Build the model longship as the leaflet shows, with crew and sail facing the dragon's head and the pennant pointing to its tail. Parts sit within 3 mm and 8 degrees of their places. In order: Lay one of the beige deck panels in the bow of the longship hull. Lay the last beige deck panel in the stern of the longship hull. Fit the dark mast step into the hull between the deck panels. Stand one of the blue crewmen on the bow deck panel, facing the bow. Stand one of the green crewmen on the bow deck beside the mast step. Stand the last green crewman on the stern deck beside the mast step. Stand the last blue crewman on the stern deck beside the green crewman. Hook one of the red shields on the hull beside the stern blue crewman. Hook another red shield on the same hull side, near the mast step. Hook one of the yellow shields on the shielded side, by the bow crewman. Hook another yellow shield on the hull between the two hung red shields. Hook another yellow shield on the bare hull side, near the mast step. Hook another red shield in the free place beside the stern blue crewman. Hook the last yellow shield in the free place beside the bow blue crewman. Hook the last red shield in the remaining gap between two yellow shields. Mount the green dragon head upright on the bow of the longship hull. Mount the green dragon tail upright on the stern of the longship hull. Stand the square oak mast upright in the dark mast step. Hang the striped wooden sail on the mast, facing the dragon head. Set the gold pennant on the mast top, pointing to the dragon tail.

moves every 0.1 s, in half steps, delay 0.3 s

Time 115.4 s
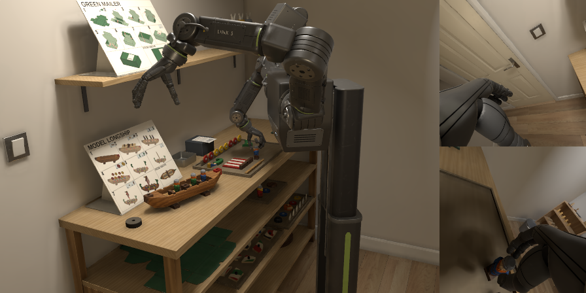C518 R539663758501600500598499522032t513517604i520561605m505562605r492534555l482533550e552559729 L456552520500600500600500503081t513510603i518411604m503410605r489410602l476412586e546523488

Rt500505500i500493500m500492500
Rm500495500
Rt500504500m500495500
Rt500504500i500496500m500496500
Rt500504500
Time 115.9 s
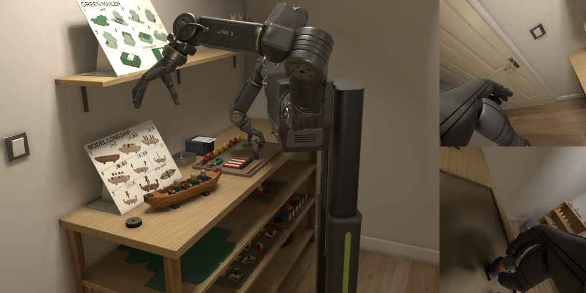C518 R539663758501600500598499522023t513521604i520556605m505556605r492534555l482533550e552559729 L455552519500600500600500503081t513510603i518411604m503410605r489410602l476412586e546523488

Rt499500500i500501500m500499500
Rt500504499i499499500m500498499r500500499l500500499
Rt501509497i499497499m500496498r500500497l500500498
Rt501507498i499497499m500497498l501500498
